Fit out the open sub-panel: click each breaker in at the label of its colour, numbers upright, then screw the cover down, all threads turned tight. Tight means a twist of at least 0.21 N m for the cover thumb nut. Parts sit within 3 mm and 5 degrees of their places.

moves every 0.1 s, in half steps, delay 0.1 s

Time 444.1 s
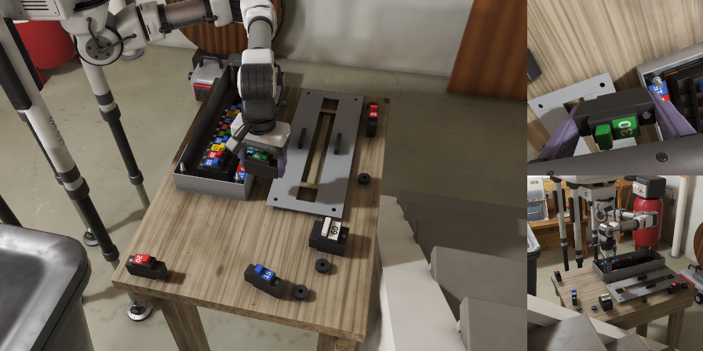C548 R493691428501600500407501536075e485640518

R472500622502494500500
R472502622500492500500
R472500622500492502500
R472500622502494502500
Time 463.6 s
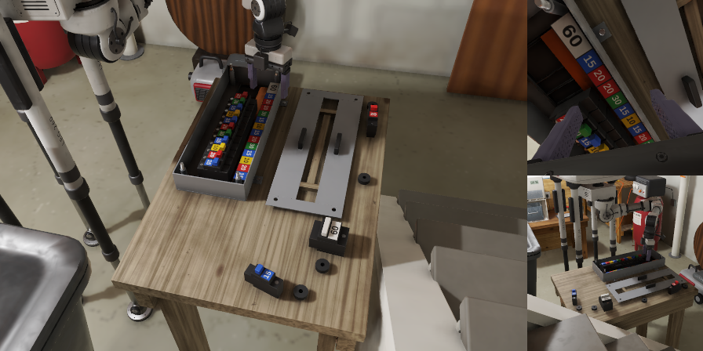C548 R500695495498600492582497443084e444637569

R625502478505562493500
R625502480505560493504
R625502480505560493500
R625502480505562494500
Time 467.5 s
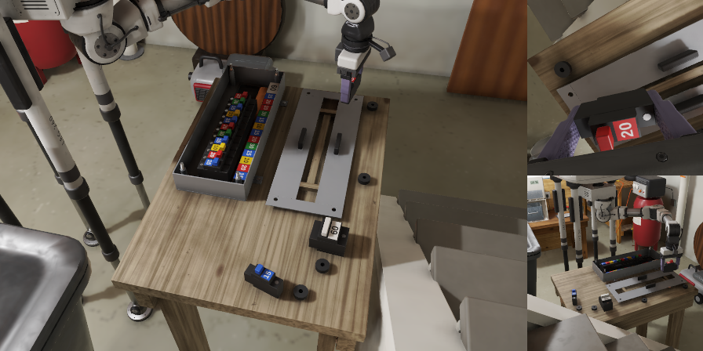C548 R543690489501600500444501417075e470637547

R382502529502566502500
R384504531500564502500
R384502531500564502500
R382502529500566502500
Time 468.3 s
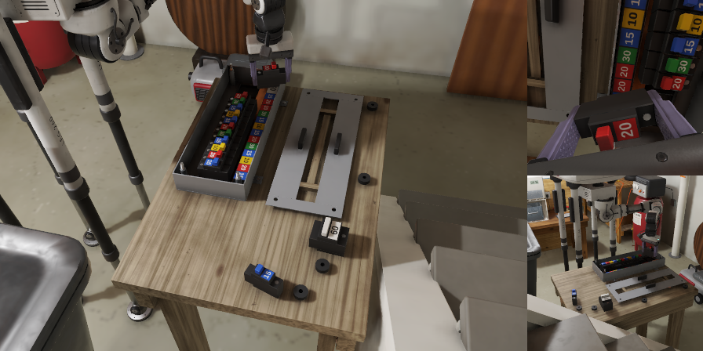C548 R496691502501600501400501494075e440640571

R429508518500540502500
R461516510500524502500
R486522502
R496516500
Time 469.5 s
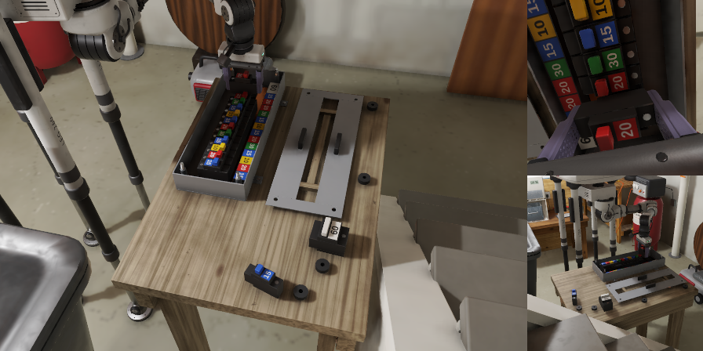C548 R481702506500600500403500524075e426648577

R498546498
R498534500
R500526500
R500522500
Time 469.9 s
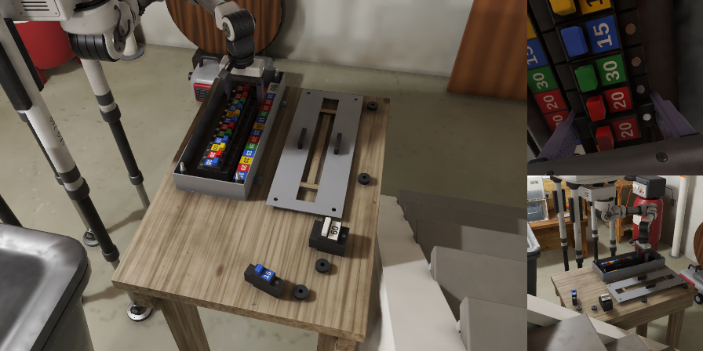C548 R481711505500600500403500524076e426652577

R500524500
R500528502
R500536502
hold
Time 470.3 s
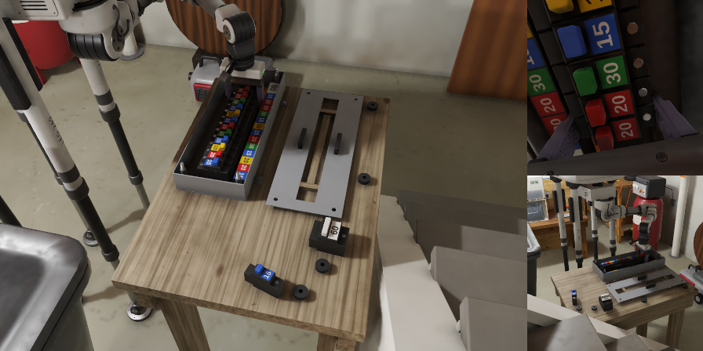C548 R481712505500600500403500524075e426653577

R500534502
R500530502
R500524500e496520500
R500514500e496512502
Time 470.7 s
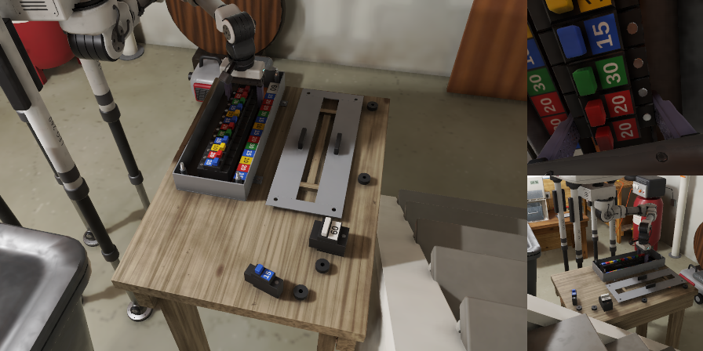C548 R481712505501600500403501524075e426653577

R500506500e496502504
R500502500e498500502
R500500502
hold
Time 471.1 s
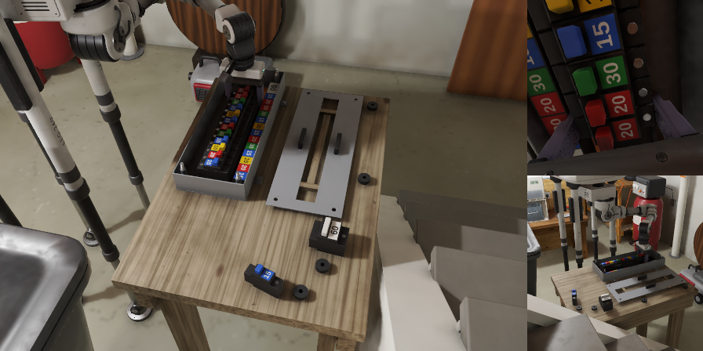C548 R481712505500600500403501524075e426654577

hold
R500502500500500500510
R500502500500500500504
hold
hold
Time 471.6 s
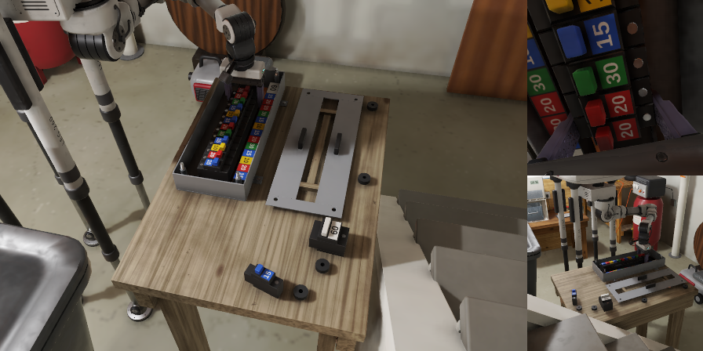C548 R480712505500600500403500524081e426654577

hold
R502502500
hold
R500496500
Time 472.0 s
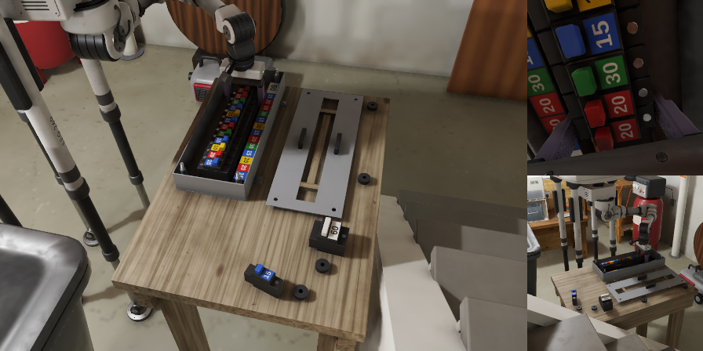C548 R481713505500600500403500524079e426654577

R500486500
R500472500
R500446500
R501428492
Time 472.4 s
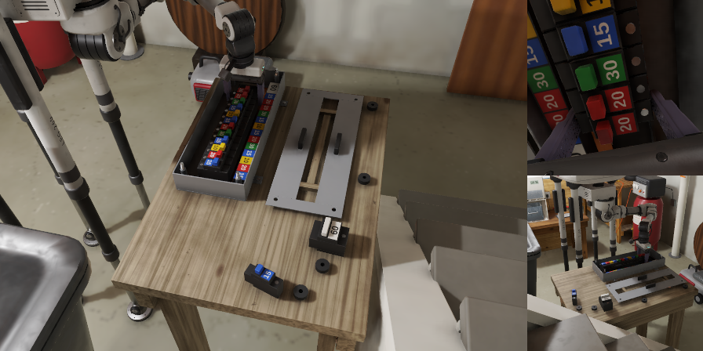C548 R481710506500600500403500524079e426652577

R503434458500504500500
R507452420500506500500
R510476392500506502500
R511492383500506502503
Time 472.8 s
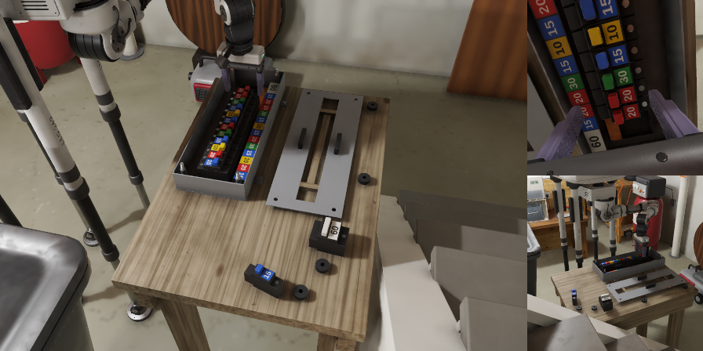C548 R481696497501600500403501526079e435644574

R512500379500508500500e618494423
R512502379500508498500
R512502379500506500500
R512500379498506500500
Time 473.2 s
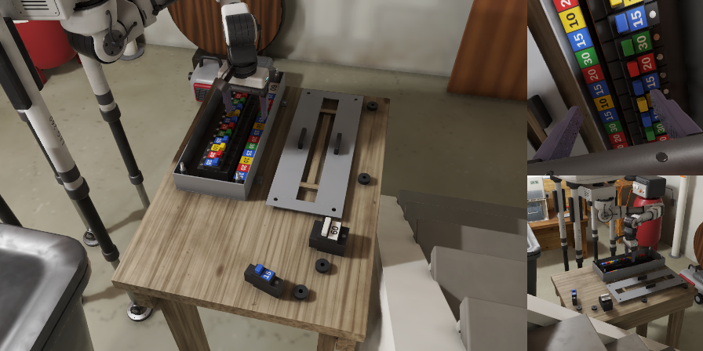C548 R484695471500600501405500531082e460642557

R512500379498508500500
R512500381500508500500
R512500381500506498503
R512500379498506498500
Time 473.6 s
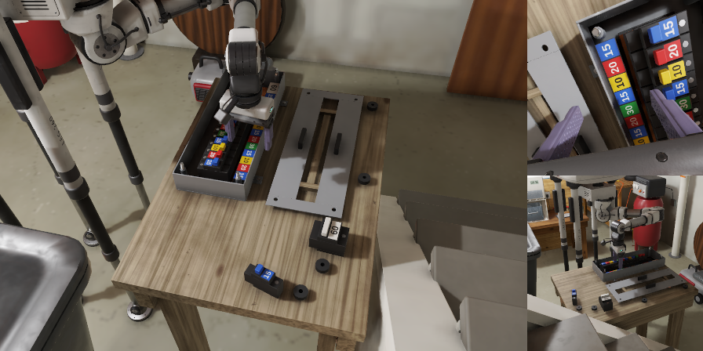C548 R487695441500600501407499537082e482639527

R512500379498508500500e540504382
R512500379500508500504e532506381
R514500381500508500500
R514500381498508498500
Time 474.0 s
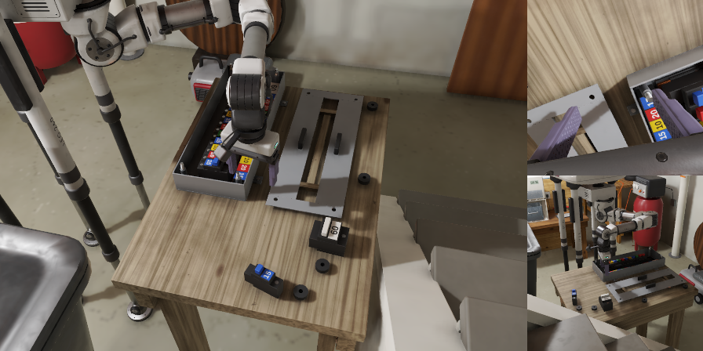C548 R489695418500600501409500541086e488639507

R512500381498508498500
R514500379498506500500
R514500379498506500500
R513500383500508498503
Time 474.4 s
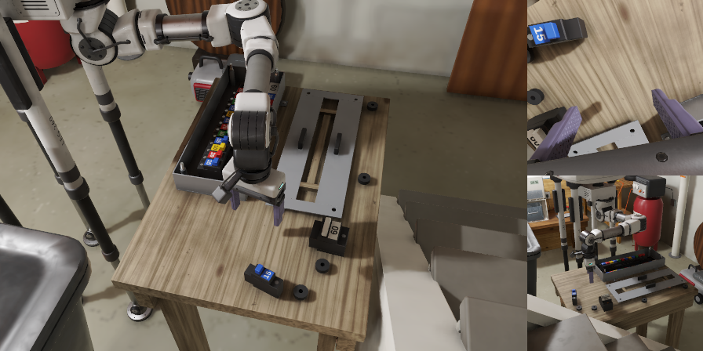C548 R491695391500600501411500546086e489639481

R514500397500508498500
R512504415
R508514451498502500500
R506522483
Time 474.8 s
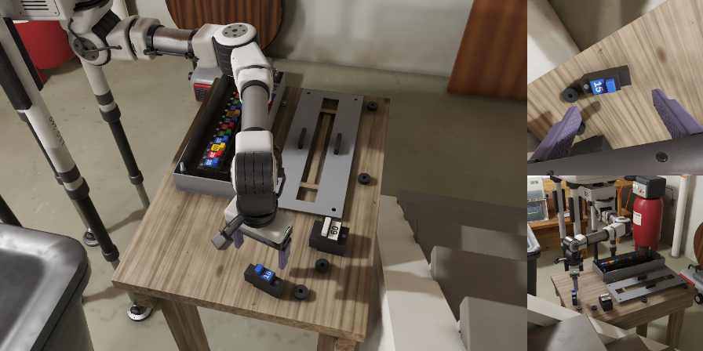C548 R493696367500600501413499550088e482640455

R504516498
hold
hold
hold
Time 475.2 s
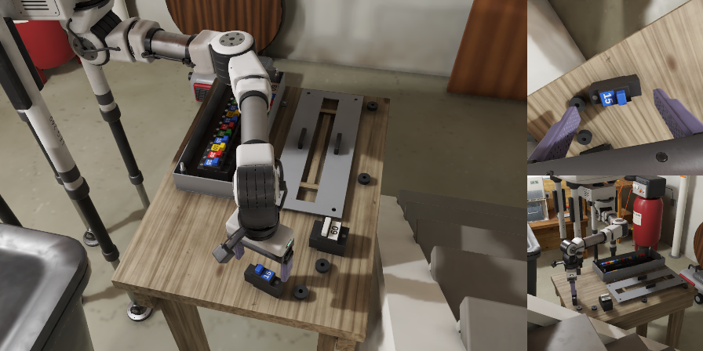C548 R494698366500600501413500550089e482641455

hold
hold
R502510500
R502522500
R502540502
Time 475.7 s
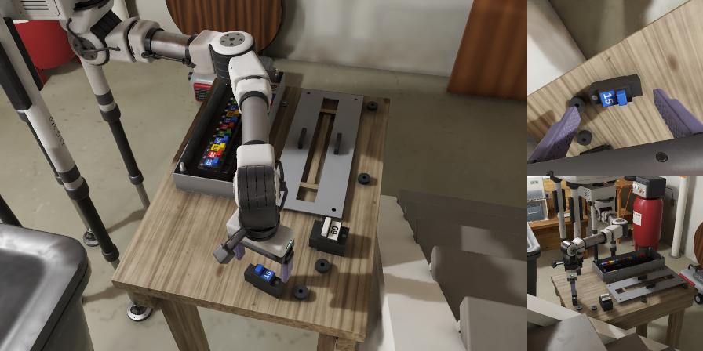C548 R494701366500600501413500550089e482642455

R502554502500502500500
R500560500
R500558500500500500476
R500544500
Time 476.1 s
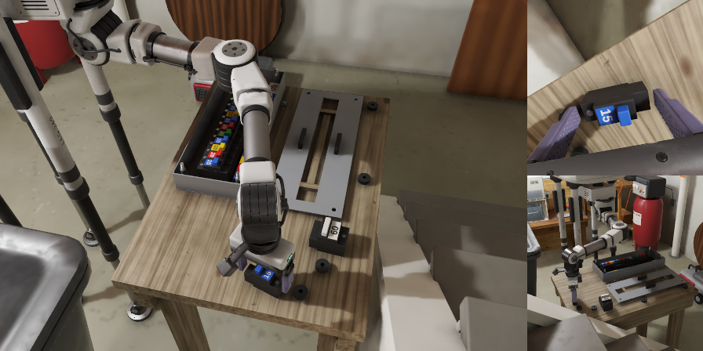C548 R494711366500600501414500551089e482647455

R500528500
R500512500
hold
hold
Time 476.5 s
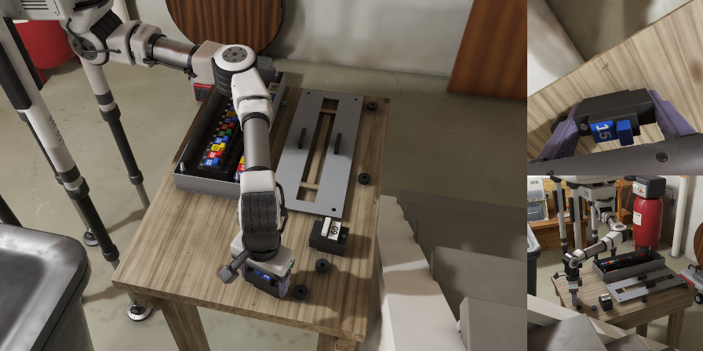C548 R494715366500600501414500551075e482650455

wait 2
R500494500
R500478500
R500444500
R500416504500498500500
R498400516500490500500
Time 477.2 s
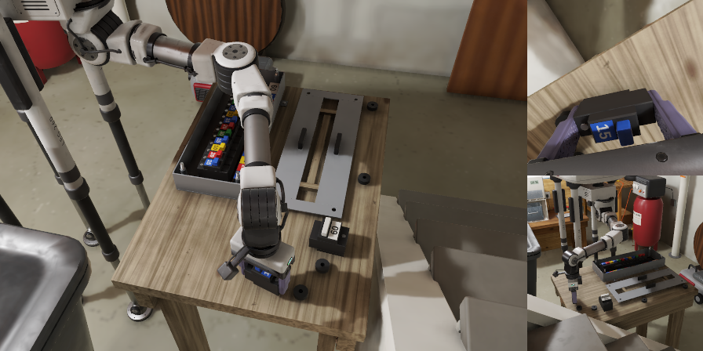C548 R494708366500600501414500550075e482644456

R496402534500478500500
R494434572500452500500e522470571
R490474606500428500500
R490496622500418502500
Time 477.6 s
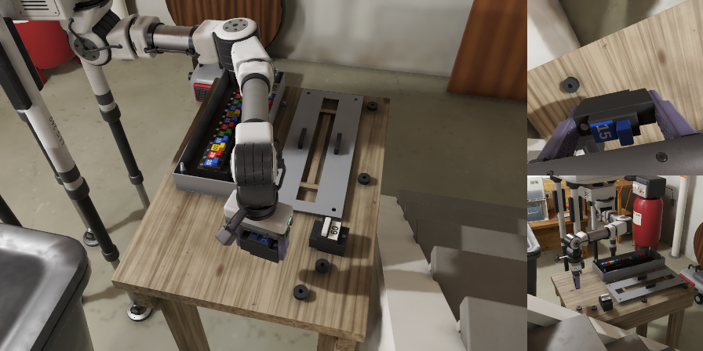C548 R493691375501600501406501533075e485637464

R490500626500416502500
R490500626502414502500
R490500626502414502500
R490502626500416500500
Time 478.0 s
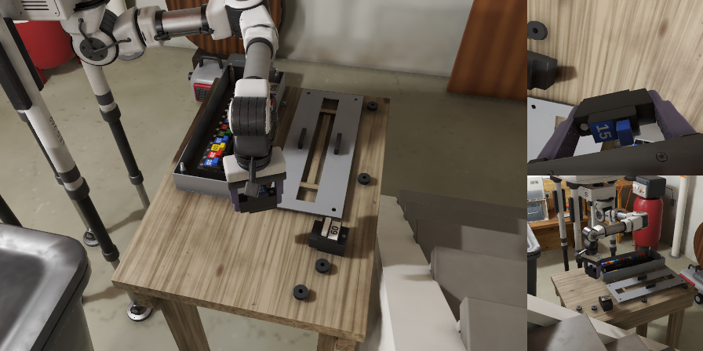C548 R491691405501600500407501463075e488634498

R490502626500416500500
R490500626500414502500e468494621
R490500624500414502500
R490500624500416502500
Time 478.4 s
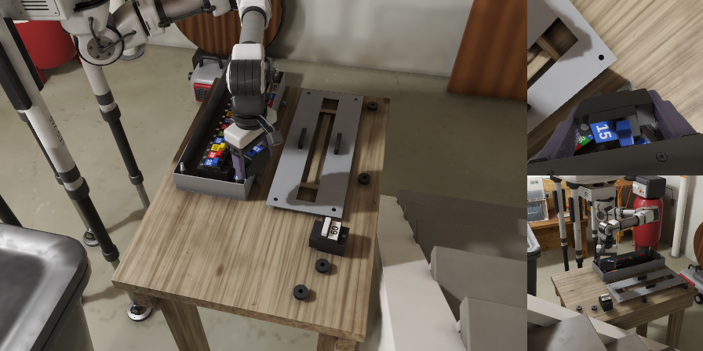C548 R489691432501600500447500415075e481632525

R490500626502416502500
R490500626502414500500
R490500626500414500500
R490500624500416500500e406496602
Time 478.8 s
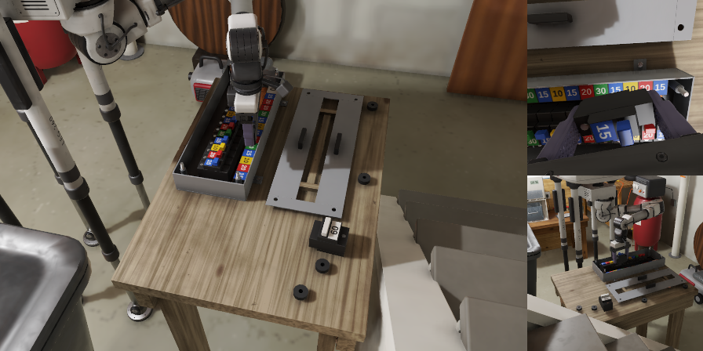C548 R487691456501600501500501400075e470629544

R490500624500416500500
R490500624500416500500
R490498624500418502500
R490500620500420502500
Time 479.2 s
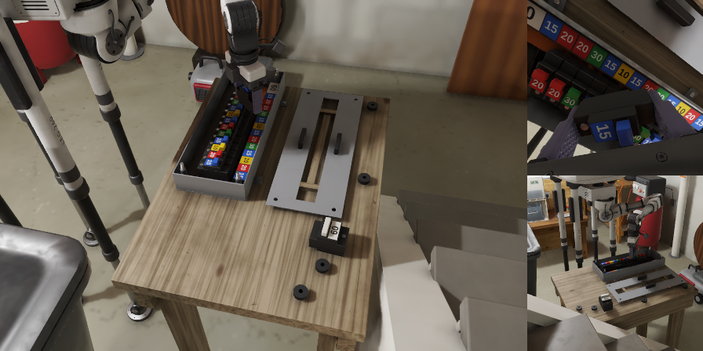C548 R484691486501600500566499425075e441628569

R491500612500424500500
R493502594502436500500
R494504572502452500500e437504519
R497514542502474500500e466512512
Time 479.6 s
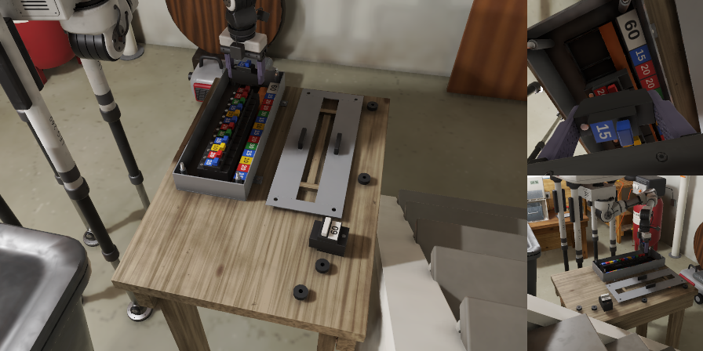C548 R482691506501600500593499464075e424626575

R500522516500490500500e489510505
R502516502
hold
hold
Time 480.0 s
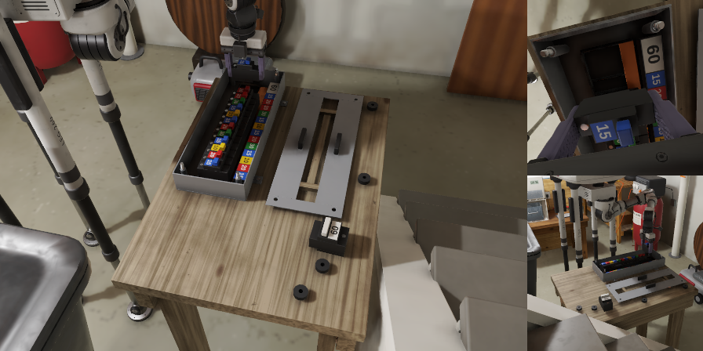C548 R482694512500600500597500476075e420628577

hold
hold
R498512500
R498528500
R498544500
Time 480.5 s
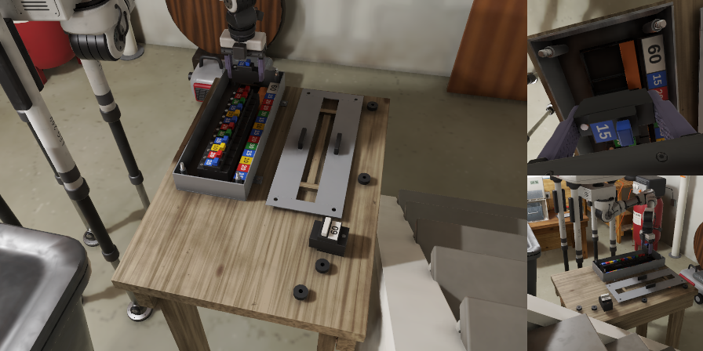C548 R482697512500600500597500476075e420630577

R500556500
R500556498
R498546498
R498534498
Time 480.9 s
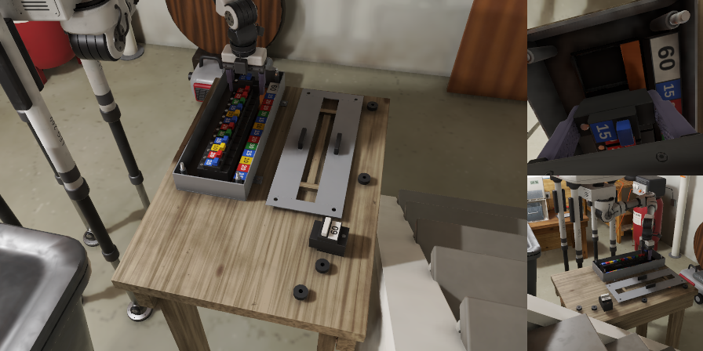C548 R482708512500600500597500476075e422634577

R500528498
R500524500
R500524502
R498528502
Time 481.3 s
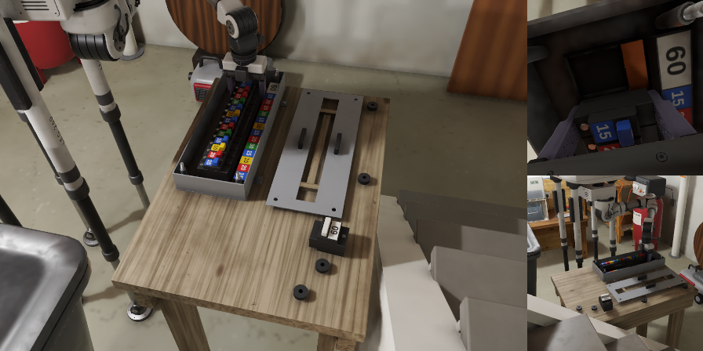C548 R482712511500600500597500476075e423637577

R498536502
hold
hold
R498530502
R498524502
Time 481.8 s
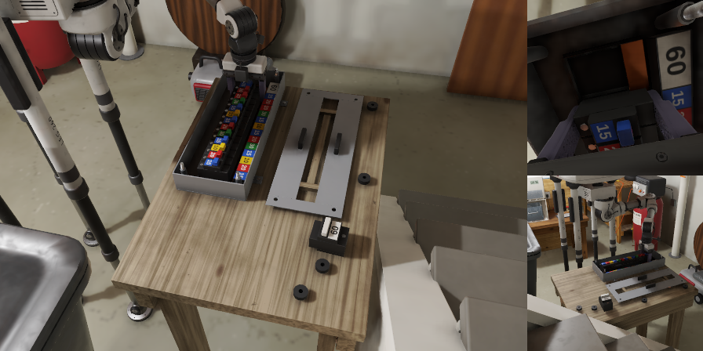C548 R482712511501600500597499476075e423637577

R498514500
R498506500
R498502500
R498500500
